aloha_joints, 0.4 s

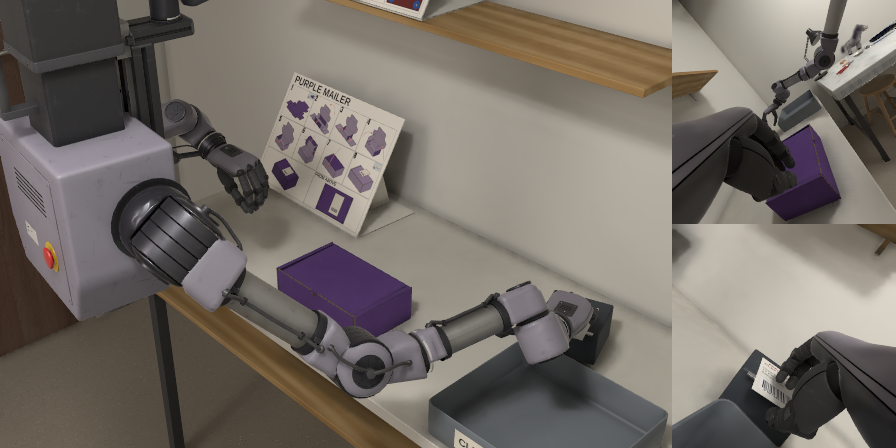R joints 37 20 60 66 -44 -54, 733 -349 846, 50 23 -84, 76 35 54, 31, tips 15 24 125, 23 70 125, 5 70 125, -13 71 121, -33 71 110. L joints 2 57 126 105 -65 -46, 410 242 954, 11 -39 -91, -24 88 -40, 3, tips 15 -38 124, 21 -56 125, 5 -56 126, -12 -56 122, -30 -57 109. Torso joints 561. Base. Camera -406 -1243 1872, 50 71 -50, 81 -58 -2
[0.032, 0.992, 2.192, 1.827, -1.131, -0.802, 0.03, 0.015, -0.038, 0.124, 0.021, -0.056, 0.125, 0.005, -0.056, 0.126, -0.012, -0.056, 0.122, -0.030, -0.057, 0.109, 0.650, 0.347, 1.041, 1.147, -0.771, -0.935, 0.33, 0.015, 0.024, 0.125, 0.023, 0.070, 0.125, 0.005, 0.070, 0.125, -0.013, 0.071, 0.121, -0.033, 0.071, 0.110, 0.561, 0.000, 0.000, 0.000]

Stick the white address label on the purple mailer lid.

[0.032, 0.992, 2.192, 1.827, -1.131, -0.802, 0.03, 0.015, -0.038, 0.124, 0.021, -0.056, 0.125, 0.005, -0.056, 0.126, -0.011, -0.056, 0.122, -0.030, -0.057, 0.109, 0.652, 0.346, 1.039, 1.146, -0.771, -0.936, 0.25, 0.015, 0.029, 0.125, 0.023, 0.066, 0.125, 0.005, 0.066, 0.125, -0.013, 0.067, 0.121, -0.032, 0.066, 0.110, 0.561, 0.000, 0.000, 0.000]
